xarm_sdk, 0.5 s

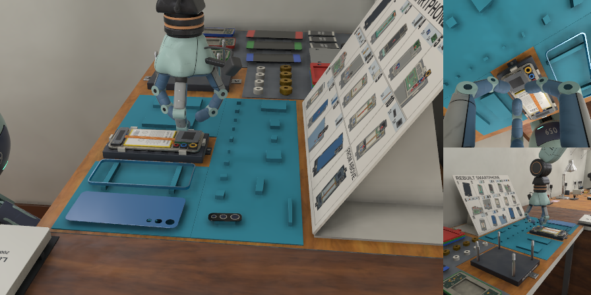R 414 -37 46, -1 0 -100, -86 -50 1, 28, tips 0 -21 133, 19 11 133, -19 11 133. Base. Camera 559 -768 399, -11 87 -47, 99 12 0
arm.set_servo_cartesian([414.5, -36.9, 45.7, 179.6, 0.0, -59.8])
arm.set_gripper_position(165)
arm.move_thumb(0.0, -21.5, 133.0)
arm.move_index(19.0, 11.4, 132.9)
arm.move_middle(-18.9, 10.9, 132.8)
base.move(0.0, 0.0, 0.0)

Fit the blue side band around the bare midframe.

arm.set_servo_cartesian([393.5, -97.5, 41.4, 179.7, 0.0, -34.2])
arm.set_gripper_position(96)
arm.move_thumb(0.0, -15.0, 130.0)
arm.move_index(10.5, 5.7, 129.0)
arm.move_middle(-9.8, 5.4, 129.0)
base.move(0.1, 0.0, 0.0)
